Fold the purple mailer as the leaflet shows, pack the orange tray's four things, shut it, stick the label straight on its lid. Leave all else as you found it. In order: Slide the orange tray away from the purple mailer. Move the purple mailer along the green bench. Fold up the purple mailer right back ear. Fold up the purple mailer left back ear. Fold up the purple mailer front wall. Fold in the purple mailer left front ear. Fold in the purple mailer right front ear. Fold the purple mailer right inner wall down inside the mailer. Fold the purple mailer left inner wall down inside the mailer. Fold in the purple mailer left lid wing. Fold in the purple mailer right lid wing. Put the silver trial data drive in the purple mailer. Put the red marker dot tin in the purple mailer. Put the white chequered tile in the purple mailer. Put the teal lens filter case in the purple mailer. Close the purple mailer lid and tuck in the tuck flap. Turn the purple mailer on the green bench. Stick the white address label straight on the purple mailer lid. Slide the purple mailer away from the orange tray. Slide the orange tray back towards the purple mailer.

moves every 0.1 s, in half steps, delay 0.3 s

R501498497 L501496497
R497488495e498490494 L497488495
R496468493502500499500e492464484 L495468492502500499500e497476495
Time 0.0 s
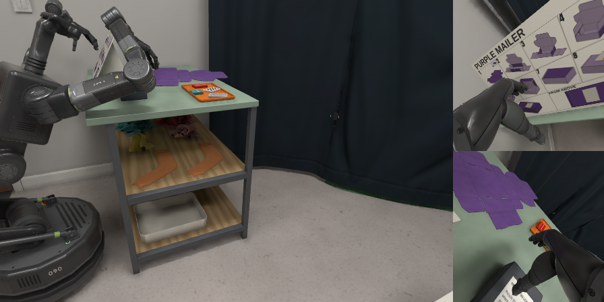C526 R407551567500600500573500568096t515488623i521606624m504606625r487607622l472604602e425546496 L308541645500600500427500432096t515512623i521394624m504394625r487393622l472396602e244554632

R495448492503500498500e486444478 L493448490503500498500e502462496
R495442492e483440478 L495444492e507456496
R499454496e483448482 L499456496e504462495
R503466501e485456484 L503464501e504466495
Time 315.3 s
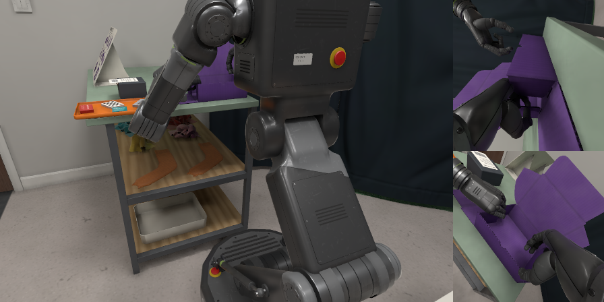C526 R512551552498600503434497575040t515519624i524574626m506574625r490540566l478539560e607497546 L463572555487563576416534458000t512463606i519449607m507454563r490457556l478458551e447567436

hold
R501500502
hold
R500512500
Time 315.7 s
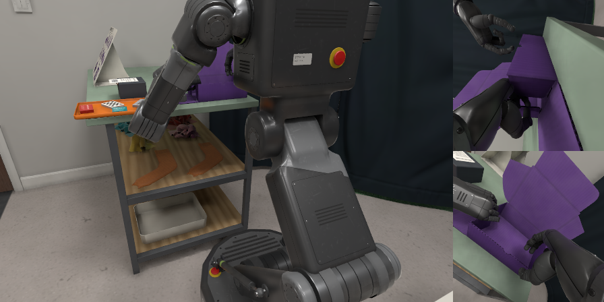C526 R509553550497600505449494586040t515519624i524574626m506574625r490540566l478539560e601499546 L463572555487563577416534458000t512463606i519449607m507454563r490457556l478458551e447567436

R501534497
R501550497e494522499
R500556500
R500542500500500500500t500505500i500493499m500495500
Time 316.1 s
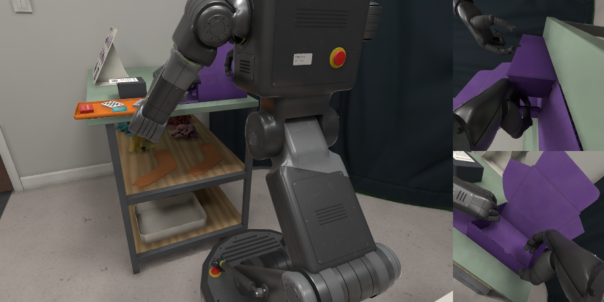C526 R509555550497600505449494586040t515519624i524574626m506574625r490540566l478539560e601501546 L463572555487563577416534458000t512463606i519449607m507454563r490457556l478458551e447567436

R502522499
Rt500505500i500494500m500495500
Rt500504500i500496500m500495500
Rt500504500i500496500m500495500
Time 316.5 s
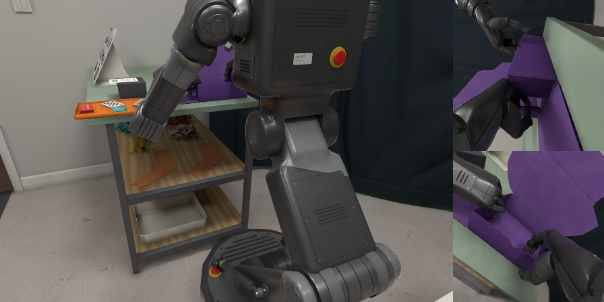C526 R509564550497600505449495586038t515520624i524573626m506573625r490540566l478539560e600505546 L463572555487563577416534458000t512463606i519449607m507454563r490457556l478458551e448566436

Rt500504500i500494500m500495500
Rt500504500i500495500m500495500
Rt500505500i500495500m500495500
Ri500495500m500495500
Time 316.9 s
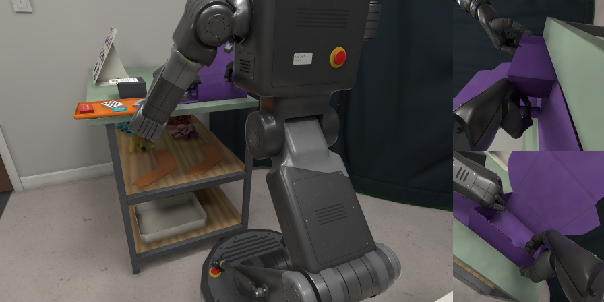C526 R509565550497600505449495586025t515526624i524565625m506566625r490540566l478539560e600506546 L463572555487563577416534458000t512463606i519449607m507454563r490457556l478458551e448566436

Rt500504500i500495500m500495500
Rt500505500i500495500m500495500
Rt500505500i500494500m500495500
Rt500505500i500494500m500495500
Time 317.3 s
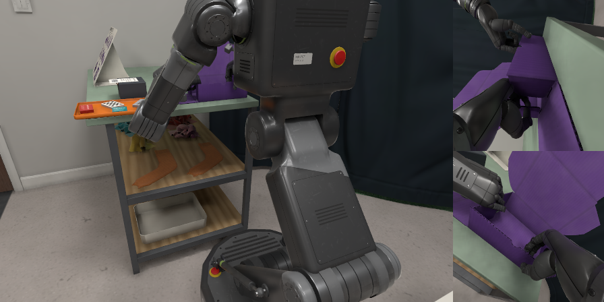C526 R509565550497600505449495586014t515531624i524559626m506560625r490540566l478539560e600506546 L463572555487563577416534458000t512463606i519449607m507454563r490457556l478458551e448566436

Rt500505500i500499500m500495500
Rt500505500i499500499
R501500497t500506498i498493498m500497498
Rt502518492i497486495m499491494r500500497l501500498
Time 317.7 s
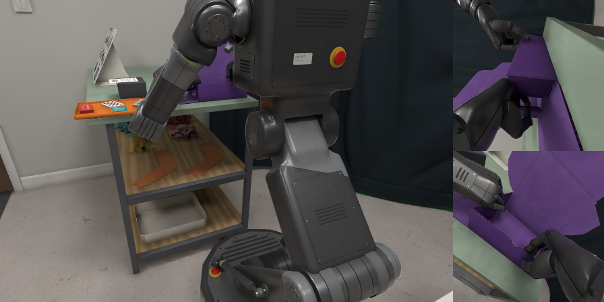C526 R509565550497600505449494586003t515537625i524554626m506554626r490540566l478539560e600506546 L463572555487563577416534458000t512463606i519449607m507454563r490457556l478458551e448566436

Rt504529485i495480492m498485491
Rt504533482i494480490m498484490r500500497l501500497 L501502502
Rt504533483i493480491m498485492r500500497 L501492502
Rm497486492r500500497l501500498 L500486500t502497498i501503498
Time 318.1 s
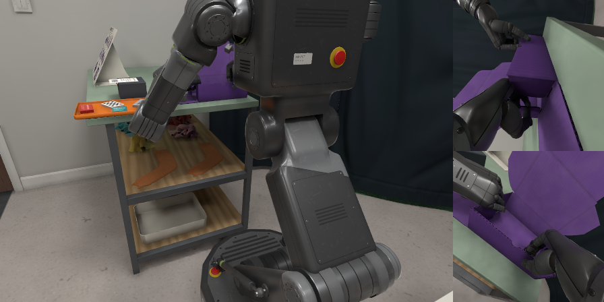C526 R509565550497600505449494586000t515539624i524553626m506552625r490540566l479539559e600506546 L463572555487563577416534458000t512463606i519449607m507454563r490457556l478458551e448566436

Rr500500497l500500498 Lt500500499i500500499
Rr500500497l500500498 L502492499500500500500t500501500i500499500
Lt500502500i500498500
Rr500501497l500501498 Lt500502500i500497501
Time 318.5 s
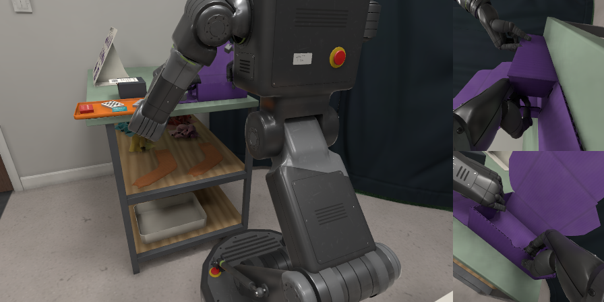C526 R509565550497600505449494586000t516539624i526552626m506550625r490540562l479540556e600506546 L463571555487564576416534458000t512463607i519449607m507455563r490457556l478458551e447566436

Lt500503500i499496500
Lt501508501i498490500m500501504r500500503l501502502
Rm497487492r500501498l500501498 Lt503512501i498485500m500501506r500501504l501502503
Lm500500506r500502507l500502506
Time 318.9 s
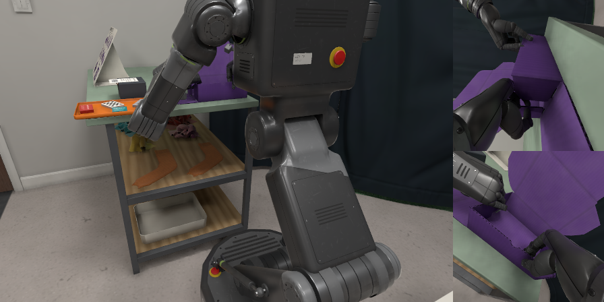C526 R509565550497600505449495586000t516539624i525552626m507550625r490540559l479540554e600506546 L463570555487564576416534458000t512465607i519447607m507455563r490457556l478458551e447566436

Lt503504499m500502506l500501505
Rt503534482r499502499 Lm499501506r500499503
Lm499501507r500500502l501500502
Lr500500502l501500502
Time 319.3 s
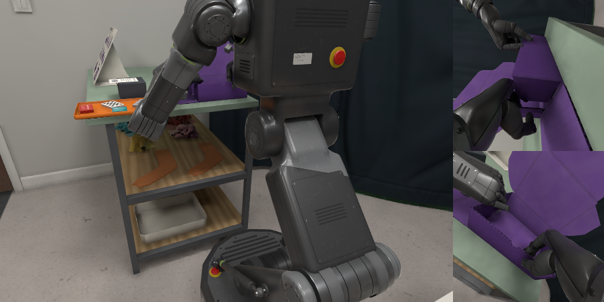C526 R509565550497600505449494586000t516539624i525552626m508550625r490542557l478541551e600506546 L463570555488564576416534458016t515476607i517433608m507456568r490459560l478460555e447566436

Lm500499505r500501503
L503484493r500500501
L506458484r500501501
L509440477m500500499
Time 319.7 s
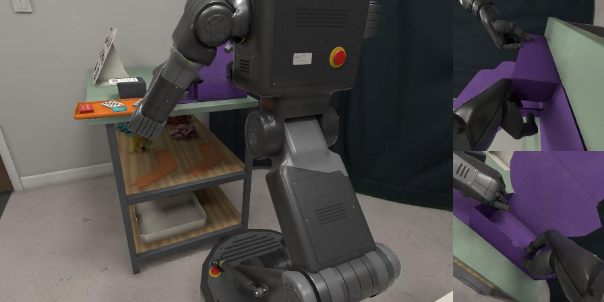C526 R509565550497600505449494586000t516539624i526552626m508550625r490543556l478541551e600506546 L463570555487564576416534458017t516476606i517431608m506457574r490459564l479461559e447566436

L510434475
L491438458497488492500t500505500i499494500m500500498e491498479
L460450428492466477500t499508501i499492500m500500498e504512447
L437468407486450464500e517520424
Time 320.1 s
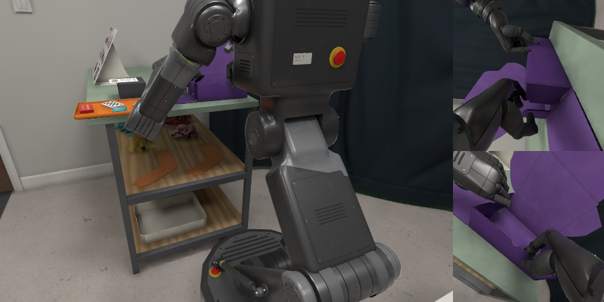C526 R509565550497600505449495586000t516539624i526552626m508550625r490543556l478541551e600506546 L464563553487564576416534458017t516476606i517431608m506456577r490460566l479461560e445565435

L430486405485444462500e529522424
L428516416485442462500t500501500e545526430
L431554431484442461500e563534439
L444586451484442461500e586540460
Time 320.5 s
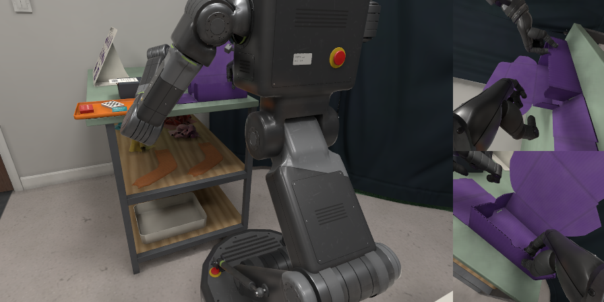C526 R509565550497600505449495586000t516539624i526552626m508550625r490543556l478541551e600506546 L455553536481572567437544436028t516483607i516423608m506456575r490460566l479461560e447567421

L464608471485442462500e608544486
L482594488486454471500e595536502
L497548495493478486500e548516507
Le514506503
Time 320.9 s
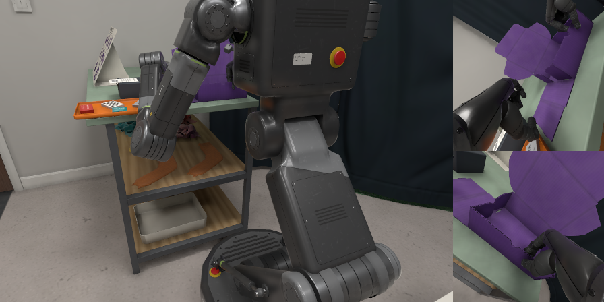C526 R509565550497600505449495586000t516539624i525552626m508550625r490543556l478541551e600506546 L442563523479583552477547415029t516483607i516423608m506456574r490460566l479461560e458573413

L502502499
hold
hold
hold
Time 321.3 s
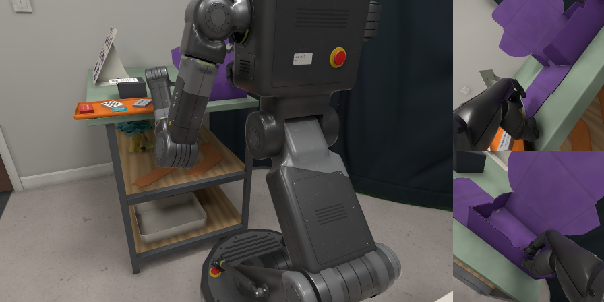C526 R509565550497600505449494586000t516539624i525552626m508550625r490543556l478541551e600506546 L440576521481588543501544410029t516483607i516423608m506456574r490460566l479461560e470577413

R502498499 L502498503
hold
L503496501
hold
Rm497488493 L502498499
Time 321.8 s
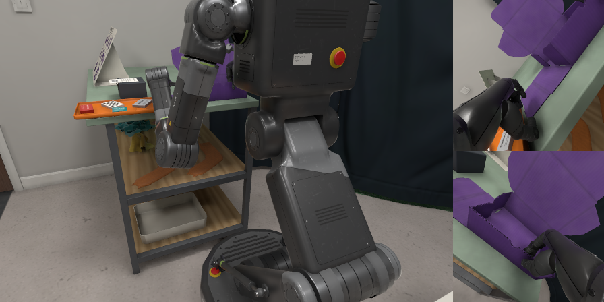C526 R509565550497600505449495586000t516539624i525552626m508550625r490543556l478541551e600506546 L440576522481588543501544410029t516483607i516423608m506456574r490460566l479461560e470578413

hold
R501490502 L500502500
R499480503 L500502500
R499476503 L502504499
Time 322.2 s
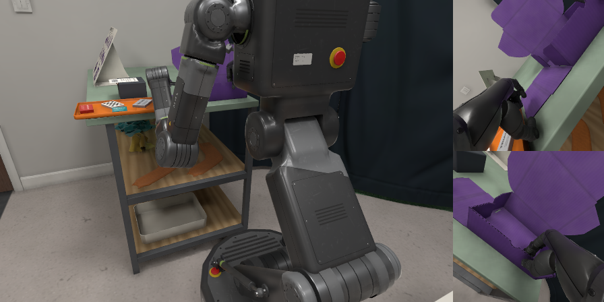C526 R509565550497600505449494586000t516539624i525552626m507550625r490543556l478541551e600506546 L440576522481588543501544410029t516483607i516423608m506456574r490460566l479461560e470578414

R499476503 L502504499
R499476503 L500504500
R499478503 L500506500
R499484503
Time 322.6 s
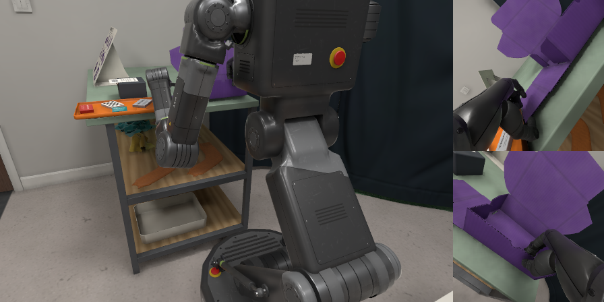C526 R509561550497600505449494586000t516539624i525551626m507551625r490543556l478541551e600504546 L440577522481588543501544410029t516483607i516423608m506456574r490460566l479461560e470578413

hold
hold
hold
L502504506500496500500
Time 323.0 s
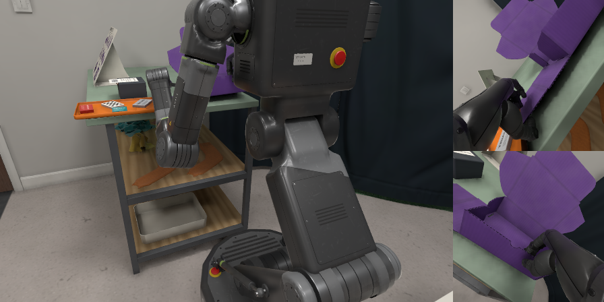C526 R509558551497600504449495586000t515540624i525551626m507551625r490543556l478541551e600502546 L440577522481588543501544410028t515483607i516423608m506456574r490460566l479461560e470578413

L502504511500492500500t501501500
L504504514503490501500
L506504513503490501500t502501499e518504510
L505504508e509502503
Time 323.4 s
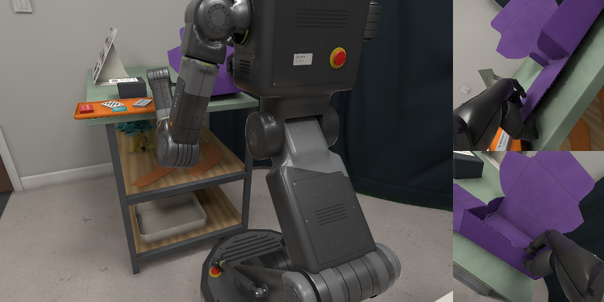C526 R509558551497600505449495586000t515540624i525551626m507551625r490543556l478541551e600502546 L440577522480589542503543410029t515483607i516423608m506456574r490460566l479461560e471578414

R500502500 Le504500499
R501516497 L501508502500498500500t503500499e497498495
R501530494 L499512503e490496492
R503538493e497516499 L499506503e492498496
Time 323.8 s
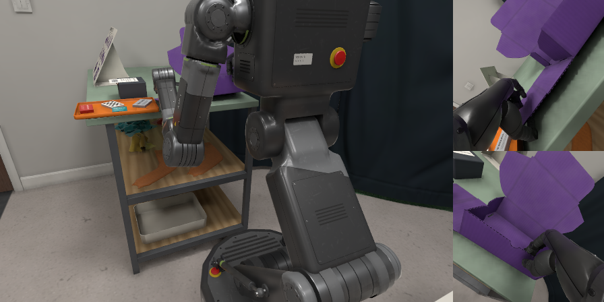C526 R509558551497600505449495586000t515540624i525551626m507551625r490543556l478541551e600502546 L441577524477588541507543410029t515484607i516423608m506456574r490460566l479461560e474579417

R503540493 L501498502499500498500t504501500
R501524497t505533483m498486492 L505486504499504498500
R502510499 L507472503500508500500
L509460503500514500500
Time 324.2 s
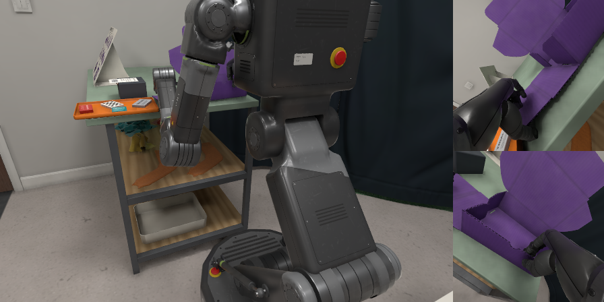C526 R509564550497600505449494586000t515539624i525551626m507551625r490543556l478541551e600505546 L441577524477589539508542410028t515483607i516423608m506456574r490460566l479461560e472578417

L513454506498518501500t500500499
L518452510496522501500t499500499
L523448513494526499500
L531442518496534493500t499500499
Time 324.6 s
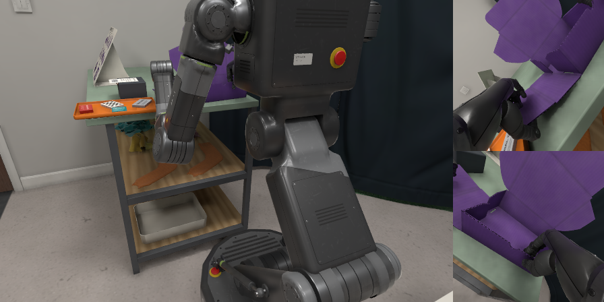C526 R509565550496600505449494586000t515539624i525551626m506551625r490543556l478541551e600506546 L443571525480590540501541409030t518484607i516423608m506456574r490460566l479461560e467577418

L541436523495542489500t499500499
L550438529493544486500t498500500
L556442535493546483500e465466581
L565450541493550483500e481466587
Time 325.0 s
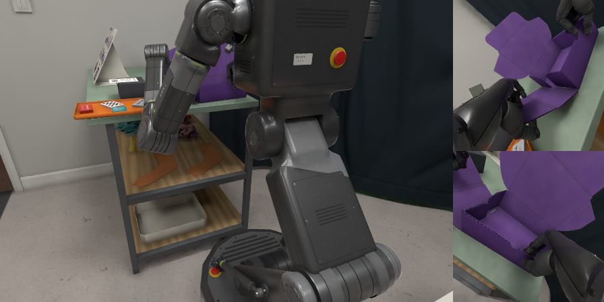C526 R509565550496600505449494586000t515539624i525551626m506551625r490543556l478541551e600506546 L450559528494592540478538410029t517483607i516423608m506456574r490460566l479461560e452570428

L571458547493548486500t499500499e492466589
L574470547496530491500
L567480544t500499499
L546490530499500498500
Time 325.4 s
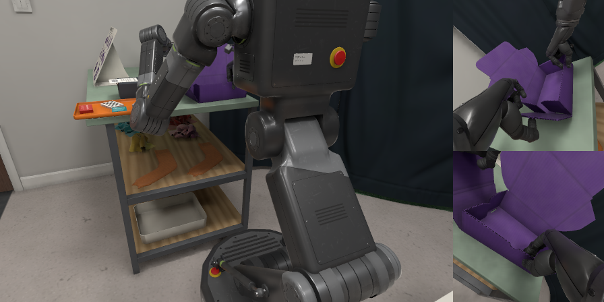C526 R509565550496600505449494586000t515539624i525551626m506551625r490543556l478541551e600506546 L462549535515593534455537419030t516485607i516423608m506456574r490460566l479461560e447565440

L515496509
L466508477503494501500
L427518450504486502500m500501499
L411538437504468509500t501499499e491530403
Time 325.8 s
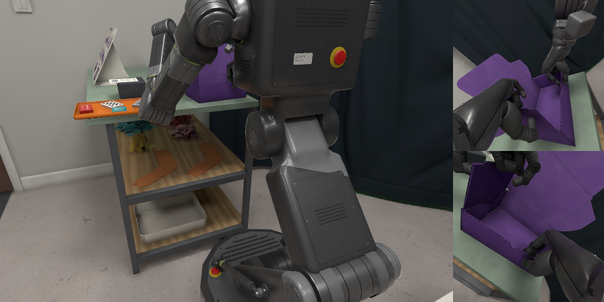C526 R509565550496600505449494586000t515539624i525551626m506551625r490543556l478541551e600506546 L474546542520593531449537422031t515485607i516423608m506456575r490460566l479461560e449561453

L422544436506454513500t501500499
L465528439504466509500t501500500
L501506444502486506500
R502502499 L520492446t500501501
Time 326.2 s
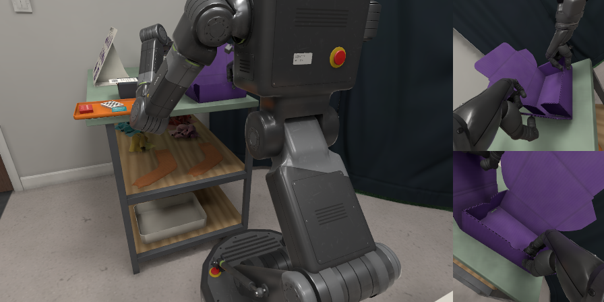C526 R509565550497600505449494586000t515539624i525551626m506551625r490543556l478541551e600506546 L457552531508592537464538414028t516482606i516423608m506456574r490460566l479461560e447566436

R502496499t504527488i495486494m499490495 L515486450497496499500
R502496499t501510497i498495498m500496498 L479466471497486495500t500501500
Rt500499500i500501500m500500499 L439448495495476492500
Rt500499500i498502501 L419438508493472490500e460468545
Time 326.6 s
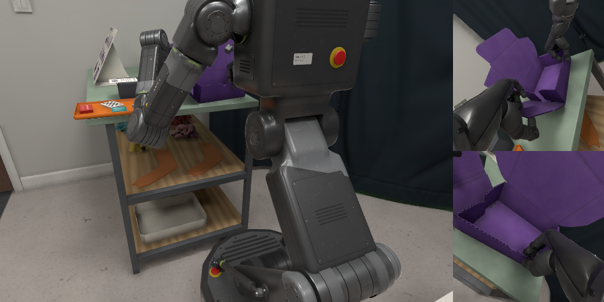C526 R509565550497600505449494586000t515539624i526549625m506552625r490543556l478541551e600506546 L458551520503592538470537412029t516483607i516423608m506456574r490460566l479461560e448568425

R501494502t500498499i500502500m499501499 L422440508493472490500
R503474501t500498500i500503500m500502500 L453462505496482493500
R502454499t500495500i500508500m500506500r500499501l500499501
R503442498t500490500i500514500m500512500r500499502l500499504
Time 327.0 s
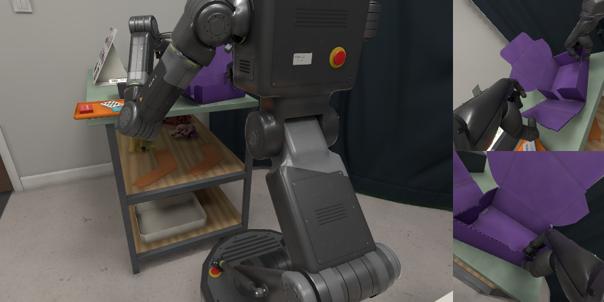C526 R509565550497600505449495586001t515536625i526551626m507553625r490543556l478541551e600506546 L445541520503593535487535407029t516484607i516423608m506456574r490460566l479461560e443564430

R503444501500496500500t500498500i499505500m500503500r500498506l500499503e503464501
R491456515499474498500t500496500i498506500m500505501r500499504l501498504
R480472532498450497500t500493500i498508500m500508500l501499504
R477484541499440498500t500486500i499514500m500514500r500498503l501499504
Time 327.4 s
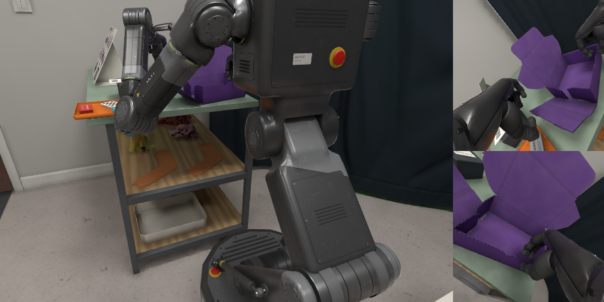C526 R509556550497600505448494586017t515529624i526561626m506561625r490542557l478540553e601502546 L441538520503594534492534406029t516484607i516423608m506456574r490460566l479461560e440561433

R477494541499438498500t500483500i500517500m500517500r500498504l500501503
R476512537499436498500t500482500i500518500m500518500l501500502
R478528529500434500500t500482500i500518500m500518500r500500502
R484540523500436500500t501489500r500501501
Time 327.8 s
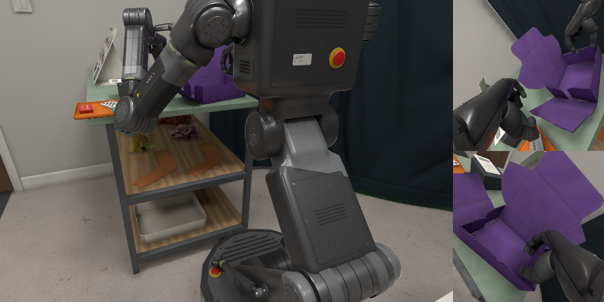C526 R505551556498600503422497563037t515520624i524572626m506572625r490540562l478539558e604497546 L441538520503594534492534406029t516484607i516423608m506456574r490460566l479461560e440561433

R488544518500438500500r500501501
R492548513499436498500
R493552507499436498500
R495562503500448500500e461546495
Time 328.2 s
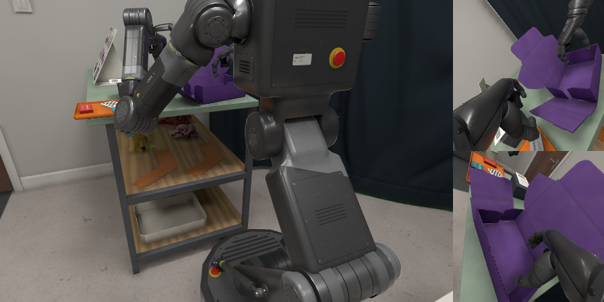C526 R501557563499600501402499521075t515501625i524592626m506591625r490540565l479539559e603501546 L441538520503594534492534406029t516484607i516423608m506456574r490460566l479461560e440561433

R496568498500460500500
R499554498502478499500
R501538497
R503528501
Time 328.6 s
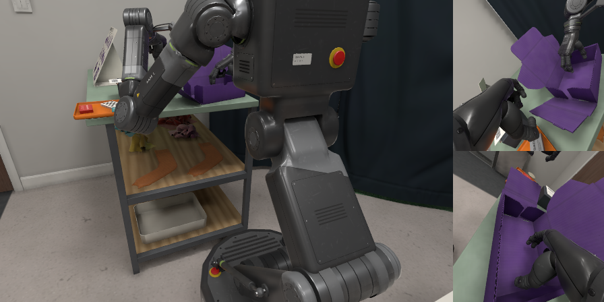C526 R499570564500600500402500480076t515501625i524592626m506592625r490540566l479539559e595511546 L441538520503594534492534406029t516484607i516423608m506456574r490460566l479461560e440561433

R503526498
R504526499
R506526498499500498500i500500499
R507526500t499502500m499503501
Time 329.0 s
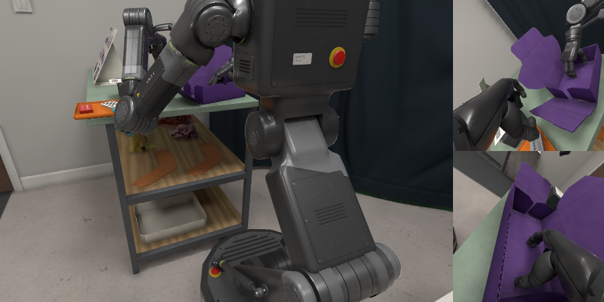C526 R498576564499600500404499474076t516500624i524592626m507591625r490540566l479539559e592517544 L442538520503594534492534406029t516484607i516423608m506456574r490460566l479461560e440561433

hold
Ri500501500
Rt500503500m500504501
Rt500504500 L501498504
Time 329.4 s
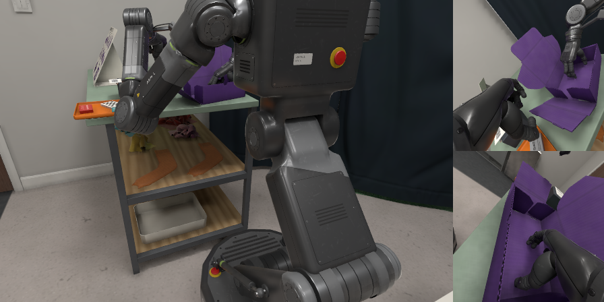C526 R498576564499600500404499474077t515499624i524592625m506590624r490540566l479539559e591517544 L442538520503594534492534406029t516484607i516423608m506456574r490460566l479461560e440561433

Rm500505502
Ri500499500
Rt499504501
Rm499505502
Rt499504501
Lt500500501i500499502m500500501
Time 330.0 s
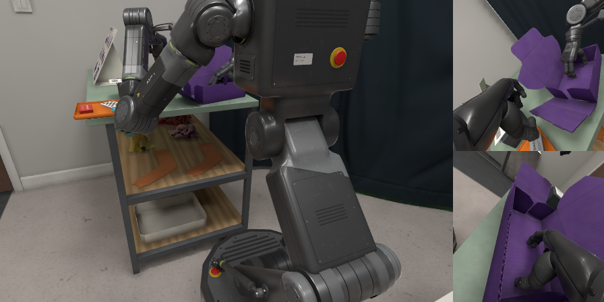C526 R498576564499600501404499474077t515500624i524593625m507591625r490540566l479539559e592517544 L442538520503594534492534406029t516484607i516423608m506456574r490460566l479461560e440561433

Rm499506502 Lt501504508i500493510m500499512
Lt502513515i502482516m499487534
Rt499504501 Lt498523515i504476513m499456547
Rm499506501 Lt498523508i506481506m500443537
Lt499515502i506491501m501452516
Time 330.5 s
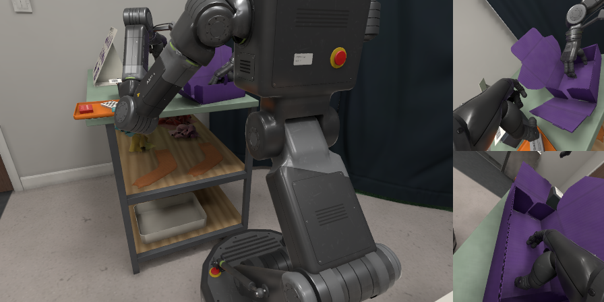C526 R498576564499600501404499474076t515501624i524592625m506591625r490540566l479539559e592517544 L442538520503594534492535406034t517486612i516418615m506457582r490460566l479461560e440561433

Rt499504500m499507501 Lt500506500i504497500m501475502
Lt500503499m501490499
hold
L494516487500496500500t499494501i500505501m500507500
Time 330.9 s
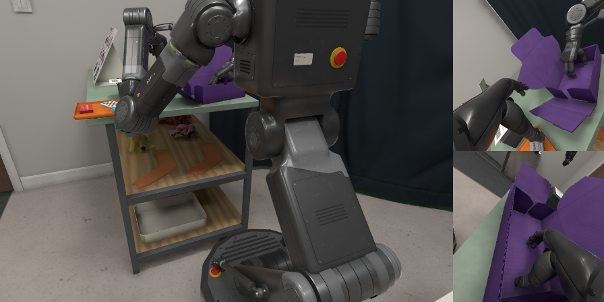C526 R498576564499600501404499474076t515501625i524592625m506591625r490540566l479539559e592517544 L442538520503594534492535406096t516511623i523394624m506397626r490460566l479461560e440561433

Rm499507501 L484546458504490499500t499488502i500511501m500512500
L479570435507486500500t500485502i500515501m500512500
L478578431507484500500i500512500m500512500e577546392
L483586449504484499500t500494500i500511500m500512500e588540411
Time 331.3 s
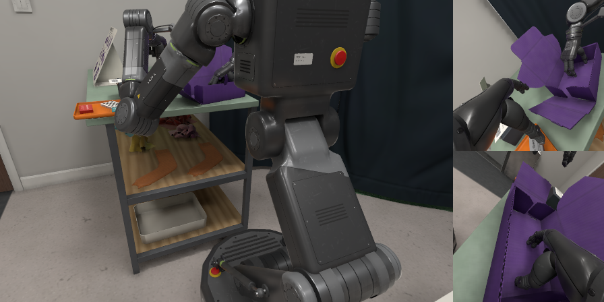C526 R498576564499600500404499474076t515501624i524592625m506592625r490540566l479539559e592517544 L441541518502594535494535406096t515510623i523397625m506398625r490460566l479461560e440562431

L491594482503488501500i500505500m500511500e585532440
Rm500507501 L497580502503492501500t500499498i500505500m500505500e563522465
L499542506t500493499i500504500m500503500e532510486
Lt500497500i500503500m500502500
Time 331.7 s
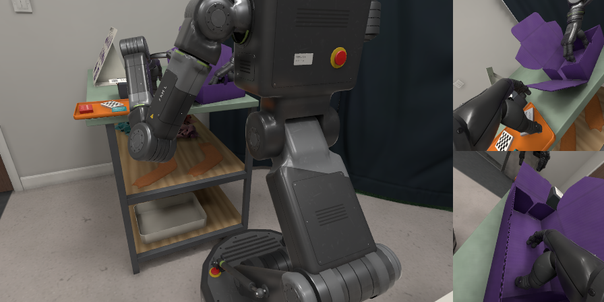C526 R499576564499600501404499474076t515501624i524592625m506592625r490540566l479539559e592517544 L437558505498592540505540408066t515495626i523414625m506414625r490460566l479461560e455571410

Lt500486500i500508500m500509499r500499498l500500498
Lt500497500i500501500m500501500r500499500l501500500
Rm499507501 Lt500492499i500504499m500502499r500500499l500500499
Lt500502500i500497500m500496501r500500501l500500501
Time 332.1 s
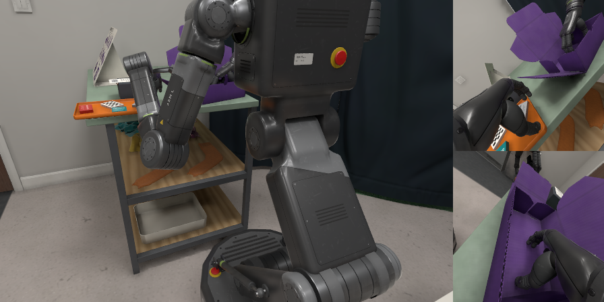C526 R499576564499600501404499474076t515502624i524592625m506592625r490540566l479539559e592517544 L437566505497591541507541409058t515491625i523418626m506419625r490460566l479461560e464574406

L497502507t500502500
Rm500508501
Rt500503501 Lm500499500
hold
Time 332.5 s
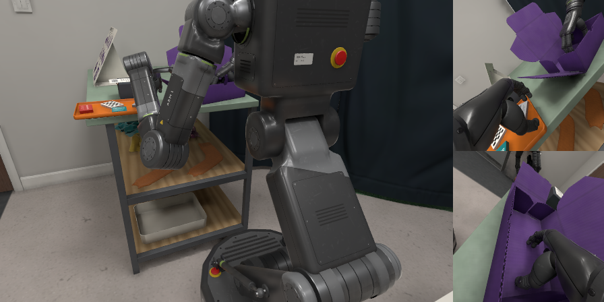C526 R499576564499600501404499474076t515502624i524592625m506592625r490540566l479539559e592517544 L437565505497591541507541409049t515485624i523421625m506421625r490460565l479461559e464574406

hold
Rt500503500 L520496520
L541486537500502500500
L545468542500516500500
L536452541503532501500
